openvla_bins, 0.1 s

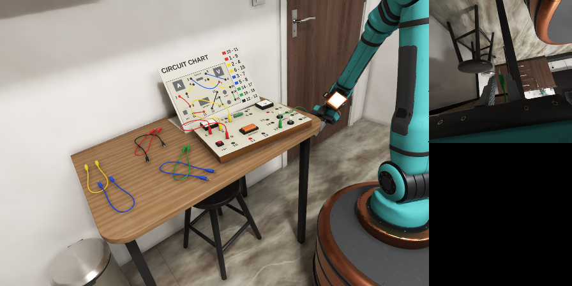R 446 -49 1197, -57 82 0, 56 39 -73, 23. Base. Camera 1298, -15 -84 -52

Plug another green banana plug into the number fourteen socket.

126 129 127 128 128 128 54 128 128 128
